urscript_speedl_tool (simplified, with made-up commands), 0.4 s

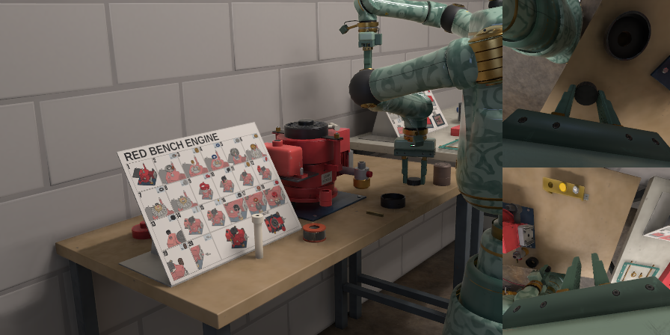R 385 151 1919, 0 100 0, 32 0 95, 21. L 455 451 1595, 0 100 1, -92 0 39, 39. Base. Camera 1263, -1 24 97, 100 5 0

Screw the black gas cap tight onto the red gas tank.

right: speedl(in_tool([0.000, 0.000, 0.000, 0.00, 0.00, 0.00]), a=5)
right: rq_move(207)
left: speedl(in_tool([0.105, 0.138, -0.203, -0.01, 0.00, -1.20]), a=5)
left: rq_move(188)
set_base([0.000, 0.000, 0.000])
